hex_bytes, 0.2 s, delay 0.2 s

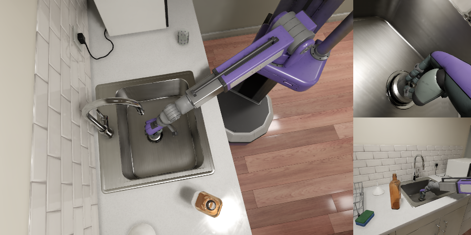R -125 1137 290, 0 100 0, -95 0 -32, 11, tips 16 34 121, 23 58 122, 6 62 123, -8 29 64, -17 31 56. Camera 1911, -1 95 32, 100 1 0

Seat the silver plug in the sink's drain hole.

7F17FC871800800800FFF800800800800800800800800800800800800800800800
